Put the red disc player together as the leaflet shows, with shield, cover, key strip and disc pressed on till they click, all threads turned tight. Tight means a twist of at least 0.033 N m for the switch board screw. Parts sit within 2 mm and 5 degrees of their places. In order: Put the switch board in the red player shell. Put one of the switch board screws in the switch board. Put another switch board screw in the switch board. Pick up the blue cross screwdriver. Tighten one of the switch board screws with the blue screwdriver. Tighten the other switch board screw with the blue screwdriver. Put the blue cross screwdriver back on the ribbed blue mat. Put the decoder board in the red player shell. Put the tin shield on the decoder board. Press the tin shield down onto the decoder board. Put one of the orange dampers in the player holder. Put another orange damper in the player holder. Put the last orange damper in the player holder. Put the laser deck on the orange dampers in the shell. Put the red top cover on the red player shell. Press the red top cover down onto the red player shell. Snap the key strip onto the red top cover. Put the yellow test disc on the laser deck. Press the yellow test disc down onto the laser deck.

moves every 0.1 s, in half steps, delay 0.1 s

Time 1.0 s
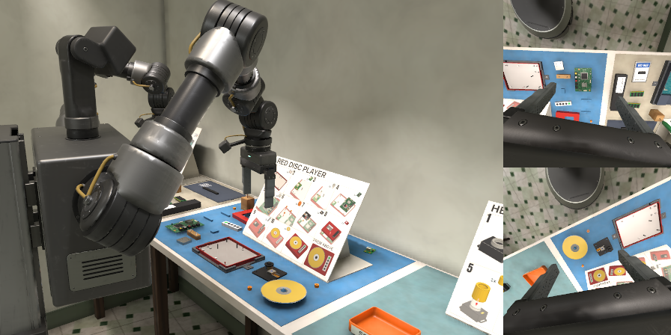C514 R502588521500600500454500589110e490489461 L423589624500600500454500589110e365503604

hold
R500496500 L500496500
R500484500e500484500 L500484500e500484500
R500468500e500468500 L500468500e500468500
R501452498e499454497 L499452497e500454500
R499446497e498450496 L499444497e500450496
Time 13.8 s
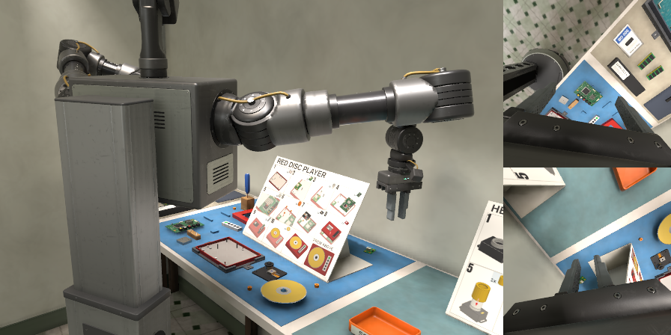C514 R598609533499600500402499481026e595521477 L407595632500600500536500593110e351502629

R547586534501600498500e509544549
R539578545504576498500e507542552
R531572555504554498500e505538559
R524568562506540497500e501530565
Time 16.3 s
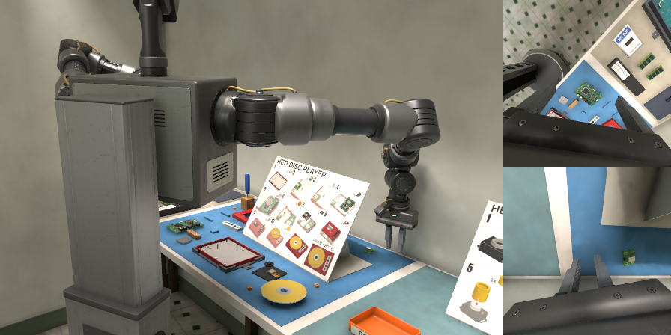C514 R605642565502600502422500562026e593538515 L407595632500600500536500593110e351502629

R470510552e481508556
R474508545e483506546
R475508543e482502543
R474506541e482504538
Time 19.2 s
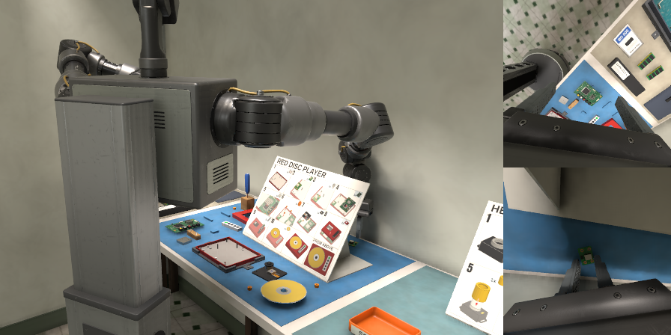C514 R583645598500600500416500554026e577543546 L407595632500600500536500593110e351502629

hold
R501510498
R498518499
R498524499
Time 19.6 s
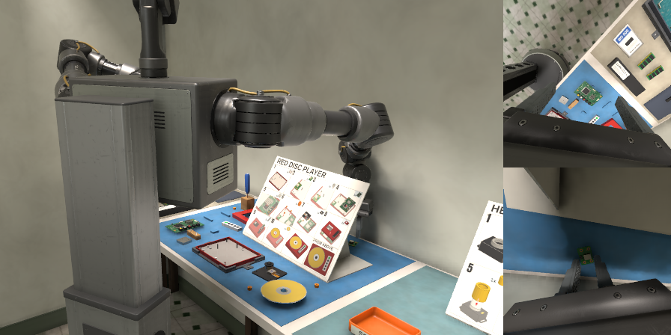C514 R583646598500600500416500554026e577545546 L407595632500600500536500593110e351502629

R500522500
R500518500
R500512500
R500506500
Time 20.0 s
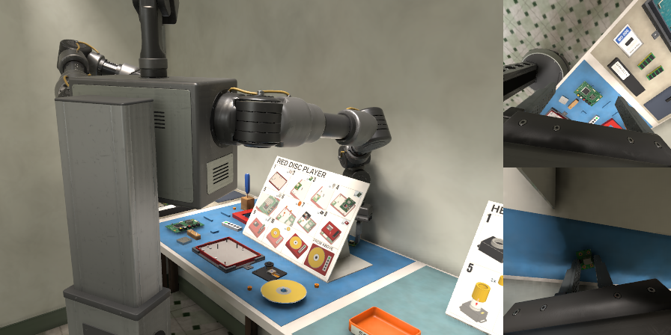C514 R582650598500600500416500553026e576547546 L407595632500600500536500593110e351502629

R500502500
hold
R500500500500500500474
hold
hold
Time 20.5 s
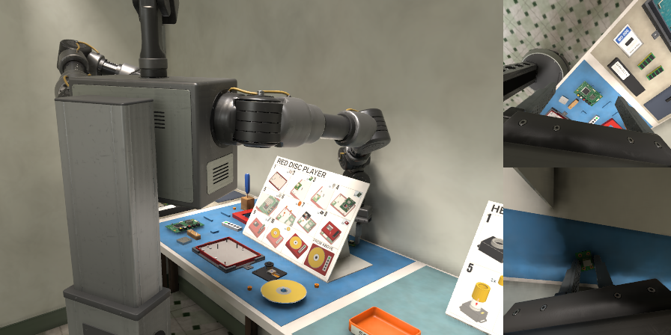C514 R582651598500600500416500554017e576547546 L407595632500600500536500593110e351502629

hold
hold
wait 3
R500480500e504480500
R503462495
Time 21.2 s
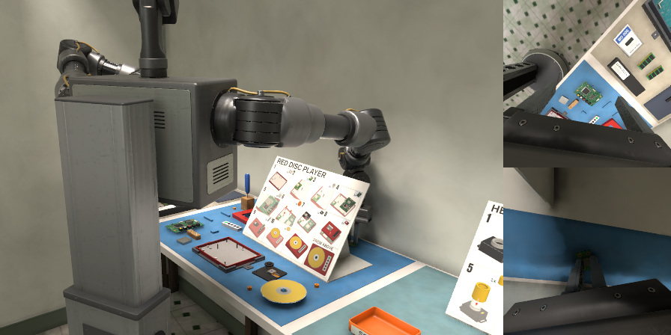C514 R582650598500600500416500554013e576547546 L407595632500600500536500593110e351502629

R516458479500502500500
R530470460
R543484446500504500500
R547492439500504500500
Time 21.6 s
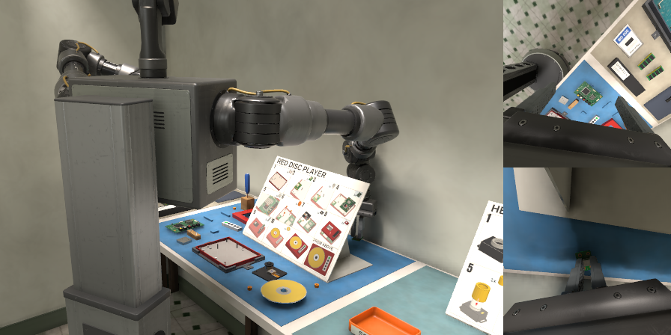C514 R587644591500600500416500555013e582541539 L407595632500600500536500593110e351502629

R549496436500506500500
R549496436
R548494433e530484444
R545492429
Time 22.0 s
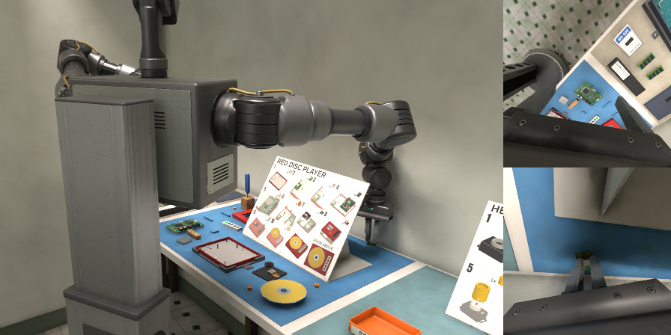C514 R597643579500600500418500557013e588539528 L407595632500600500536500593110e351502629

R547488423499498502500
R546486416497494501500
R545484413500492500500
R542480411500490500500
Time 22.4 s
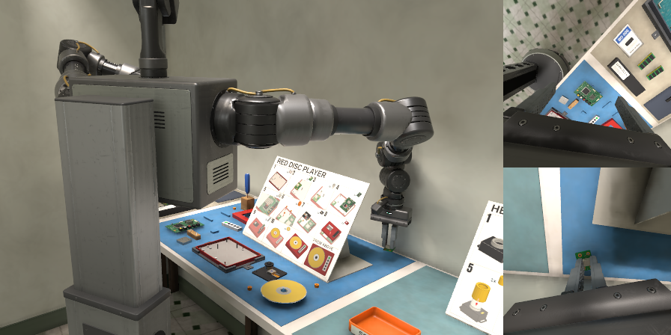C514 R604641565500600500416500555013e592537517 L407595632500600500536500593110e351502629

R534474409500486500500
R523462412500478500500
R502446413498456499500
R482430416498432499500
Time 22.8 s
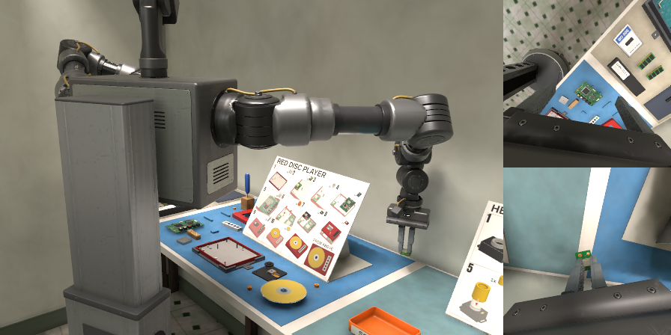C514 R610633545500600500408500540013e597532495 L407595632500600500536500593110e351502629

R463418421497418501500
R453416429499416502500
R442416444499412502500
R434418455499406502500
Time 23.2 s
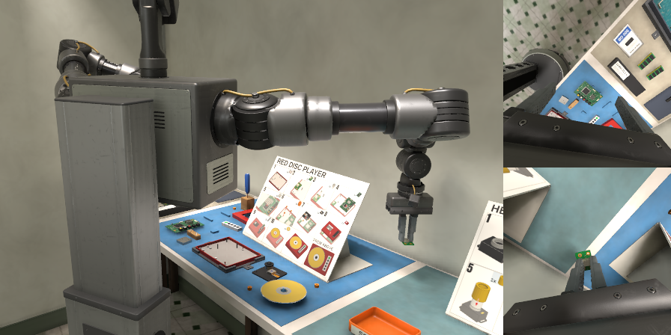C514 R601617531500600501401500485013e596527475 L407595632500600500536500593110e351502629

R425424473497398501500
R420428486498392499500e496478484
R416436502498390499500e498460511
R411442511499388502500e498450527
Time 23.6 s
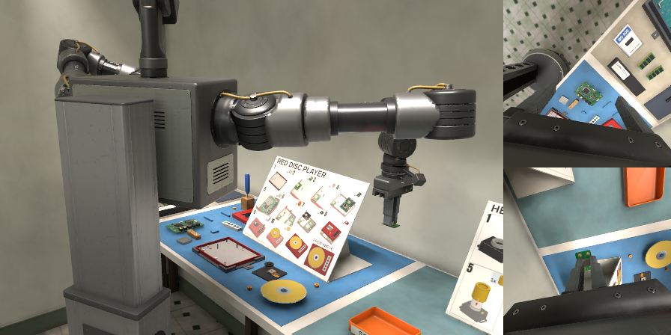C514 R588605528501600501428501430013e595525470 L407595632500600500536500593110e351502629

R410454520497388501500e501448547
R408466528497388501500e502448561
R406482538499388502500e498450584
R404494546499388502500
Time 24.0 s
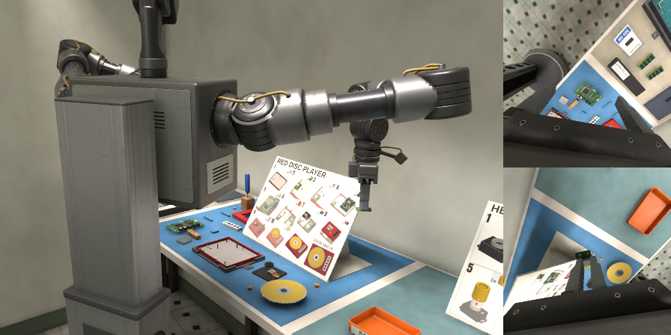C514 R571596532501600500496500400013e595516477 L407595632500600500536500593110e351502629

R403506552499388502500
R403514557499388502500
R402518561499388502500e474476642
R402520561501388503500e458482644
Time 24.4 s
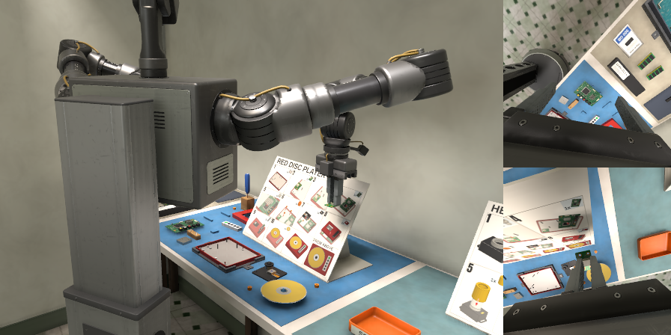C514 R550598544501600499572499431013e592507506 L407595632500600500536500593110e351502629

R401522560501388503500
R401524556501388503500
R400526553502388501500
R400530549500390500500e427518631
